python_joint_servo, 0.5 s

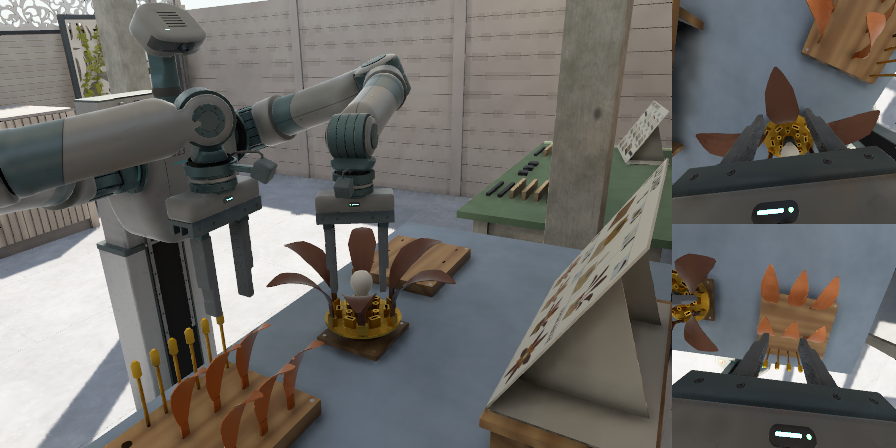R joints 109 57 -93 114 -76 97 -123, 528 -324 235, 0 0 -100, 0 -100 0, 54. L joints 108 3 -105 82 -71 77 15, 606 -97 172, 2 -3 -100, -87 -50 0, 73. Torso joints 666. Base. Camera 1031 -770 578, -53 77 -34, 83 55 -5
right.servo_j([1.907, 1.003, -1.628, 1.986, -1.319, 1.701, -2.152])
right.gripper.move(0.054)
left.servo_j([1.887, 0.048, -1.833, 1.439, -1.237, 1.337, 0.269])
left.gripper.move(0.073)
torso.move(0.666)
base.move(0.000, 0.000, 0.000)

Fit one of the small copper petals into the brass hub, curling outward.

right.servo_j([1.783, 0.968, -1.701, 2.140, -1.450, 1.541, -1.984])
left.servo_j([1.987, 0.309, -1.801, 1.671, -1.199, 1.404, 0.243])
torso.move(0.664)
